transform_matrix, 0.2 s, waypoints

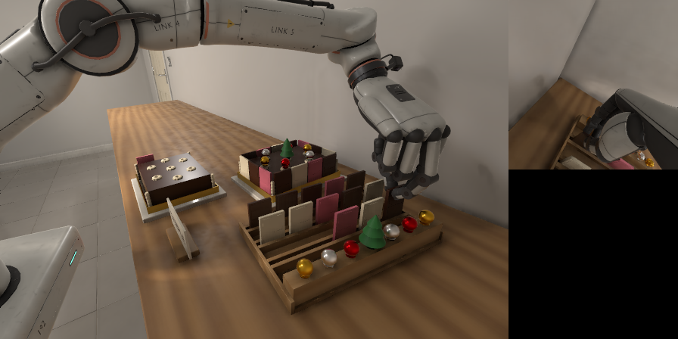R 809 -104 891, 0 0 -100, 8 -100 0, 2, tips 22 54 177, 34 76 179, 9 77 178, -14 57 90, -30 56 81. Camera 438 -406 1121, 27 87 -41, 94 -33 -6
matrix: 0.997 0.075 -0.004 0.809 0.075 -0.997 -0.003 -0.104 -0.005 0.003 -1.000 0.891; gripper: 0.002; thumb: 0.022 0.054 0.177; index: 0.034 0.076 0.179; middle: 0.009 0.077 0.178; ring: -0.014 0.057 0.090; little: -0.030 0.056 0.081

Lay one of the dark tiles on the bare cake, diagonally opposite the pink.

matrix: 0.999 0.049 -0.005 0.808 0.049 -0.999 -0.003 -0.103 -0.005 0.003 -1.000 0.922; gripper: 0.000; thumb: 0.023 0.064 0.174; index: 0.032 0.069 0.177; middle: 0.009 0.072 0.176; ring: -0.014 0.057 0.086; little: -0.029 0.057 0.077
